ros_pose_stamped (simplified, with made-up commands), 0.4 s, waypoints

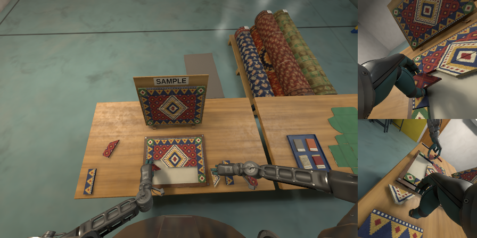R 180 -257 858, -1 3 -100, 2 100 3, 56, tips 15 11 125, 24 82 126, 6 82 126, -10 40 66. L 202 177 860, 17 5 -98, -96 -23 -18, 45, tips 15 -16 124, 24 -76 125, 6 -76 125, -11 -43 56. Base. Head 0 69. Camera 216 0 1688, 36 0 -93, 0 -100 0
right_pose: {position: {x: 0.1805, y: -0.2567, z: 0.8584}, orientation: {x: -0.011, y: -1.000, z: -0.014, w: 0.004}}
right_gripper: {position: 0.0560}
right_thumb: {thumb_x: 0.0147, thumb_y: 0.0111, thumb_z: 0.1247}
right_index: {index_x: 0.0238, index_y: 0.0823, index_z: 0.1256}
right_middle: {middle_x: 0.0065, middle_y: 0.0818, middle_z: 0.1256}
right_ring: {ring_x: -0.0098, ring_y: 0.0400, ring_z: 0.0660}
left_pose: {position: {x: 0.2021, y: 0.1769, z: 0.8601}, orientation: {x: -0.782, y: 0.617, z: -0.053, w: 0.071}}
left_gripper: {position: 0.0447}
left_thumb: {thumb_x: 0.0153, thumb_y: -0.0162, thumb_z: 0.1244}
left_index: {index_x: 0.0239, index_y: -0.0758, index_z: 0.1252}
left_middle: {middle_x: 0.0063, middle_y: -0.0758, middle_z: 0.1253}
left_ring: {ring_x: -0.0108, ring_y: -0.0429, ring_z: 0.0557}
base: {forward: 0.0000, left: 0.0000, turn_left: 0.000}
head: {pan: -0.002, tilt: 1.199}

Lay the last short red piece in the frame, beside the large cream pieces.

right_pose: {position: {x: 0.1393, y: -0.2457, z: 0.8431}, orientation: {x: 0.079, y: -0.997, z: -0.003, w: 0.005}}
right_gripper: {position: 0.0558}
right_thumb: {thumb_x: 0.0154, thumb_y: 0.0109, thumb_z: 0.1247}
right_index: {index_x: 0.0238, index_y: 0.0829, index_z: 0.1257}
right_middle: {middle_x: 0.0065, middle_y: 0.0821, middle_z: 0.1256}
right_ring: {ring_x: -0.0098, ring_y: 0.0400, ring_z: 0.0661}
left_pose: {position: {x: 0.2189, y: 0.1396, z: 0.8518}, orientation: {x: -0.719, y: 0.688, z: -0.074, w: 0.073}}
left_gripper: {position: 0.0298}
left_thumb: {thumb_x: 0.0161, thumb_y: -0.0304, thumb_z: 0.1221}
left_index: {index_x: 0.0226, index_y: -0.0684, index_z: 0.1241}
left_middle: {middle_x: 0.0061, middle_y: -0.0685, middle_z: 0.1238}
left_ring: {ring_x: -0.0103, ring_y: -0.0425, ring_z: 0.0560}
